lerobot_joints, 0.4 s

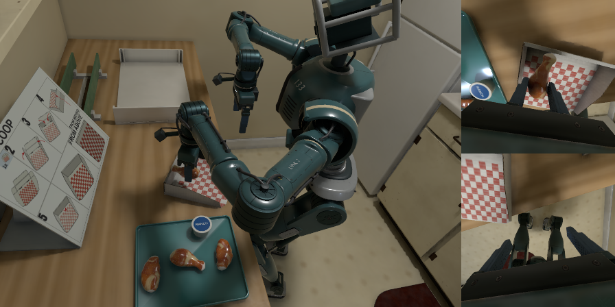R joints 101 8 -84 115 -76 93 -92, 278 38 131, -1 -1 -100, 33 -94 1, 110. L joints 103 67 -100 122 95 -90 54, 376 274 78, 0 1 -100, -1 -100 -1, 38. Torso joints 343. Base. Camera 225 865 737, 6 -73 -68, -98 -18 12
{"right_j1.pos": 101.4, "right_j2.pos": 7.6, "right_j3.pos": -83.5, "right_j4.pos": 114.6, "right_j5.pos": -75.8, "right_j6.pos": 92.8, "right_j7.pos": -91.5, "right_grip.pos": 100, "left_j1.pos": 103.3, "left_j2.pos": 66.7, "left_j3.pos": -99.7, "left_j4.pos": 122.2, "left_j5.pos": 95.3, "left_j6.pos": -90.0, "left_j7.pos": 54.1, "left_grip.pos": 35, "t1.pos": 343.1, "forward.pos": 0.0, "left.pos": 0.0, "turn_left.pos": 0.0}

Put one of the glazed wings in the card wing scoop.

{"right_j1.pos": 101.4, "right_j2.pos": 7.7, "right_j3.pos": -83.5, "right_j4.pos": 114.6, "right_j5.pos": -75.8, "right_j6.pos": 92.8, "right_j7.pos": -91.5, "right_grip.pos": 100, "left_j1.pos": 97.2, "left_j2.pos": 66.8, "left_j3.pos": -102.3, "left_j4.pos": 123.8, "left_j5.pos": 88.6, "left_j6.pos": -84.0, "left_j7.pos": 54.8, "left_grip.pos": 33, "t1.pos": 343.1, "forward.pos": -0.2, "left.pos": 0.0, "turn_left.pos": 0.0}
